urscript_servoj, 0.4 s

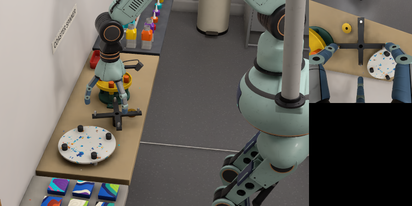R joints -30 38 94 -5 42 -51, 454 276 903, 0 1 -100, 9 100 1, 128, tips 0 -69 148, 64 37 147, -64 37 148. Torso joints 291. Base. Camera -41 1542 1840, 22 -79 -57, -96 -28 2
servoj([-0.5282, 0.6565, 1.6366, -0.0820, 0.7394, -0.8956])
rq_move(25)
set_thumb([0.000, -0.069, 0.148])
set_index([0.064, 0.037, 0.147])
set_middle([-0.064, 0.037, 0.148])
set_torso([0.291])
set_base([0.000, 0.000, 0.0000])

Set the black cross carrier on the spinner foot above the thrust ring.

servoj([-0.5234, 0.7456, 1.6348, -0.0903, 0.6518, -0.8889])
rq_move(0)
set_thumb([0.000, -0.081, 0.146])
set_index([0.071, 0.040, 0.146])
set_middle([-0.070, 0.040, 0.146])
